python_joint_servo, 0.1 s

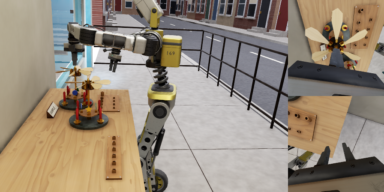R joints 84 80 -98 126 -100 68 4, 359 -290 152, 15 14 -98, 69 -73 0, 40. L joints 98 22 -92 80 -83 92 -33, 499 79 264, 0 0 -100, -100 2 0, 0. Torso joints 468. Base. Camera -89 1555 610, 10 -94 -33, -99 -13 5
right.servo_j([1.472, 1.395, -1.713, 2.201, -1.744, 1.183, 0.070])
right.gripper.move(0.040)
left.servo_j([1.708, 0.382, -1.605, 1.402, -1.448, 1.604, -0.575])
left.gripper.move(0.000)
torso.move(0.468)
base.move(0.000, 0.000, 0.000)

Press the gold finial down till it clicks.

right.servo_j([1.471, 1.394, -1.713, 2.199, -1.743, 1.183, 0.069])
left.servo_j([1.691, 0.386, -1.613, 1.408, -1.460, 1.587, -0.574])
